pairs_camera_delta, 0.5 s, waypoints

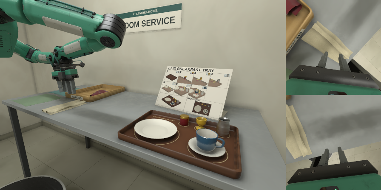R -395 -18 825, 12 98 19, 85 0 -53, 30. L -527 -32 982, 12 99 11, 0 11 -99, 37. Base. Camera 335, 0 -97 -25

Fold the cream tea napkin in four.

R: position x=-81 y=+7 z=+25 rotation rx=-2.9 ry=+1.2 rz=-4.3 | L: position x=+20 y=-6 z=+37 rotation rx=-5.8 ry=-18.1 rz=-8.2 grip=-8 | base forward=+0 left=+0 turn_left=+0.0
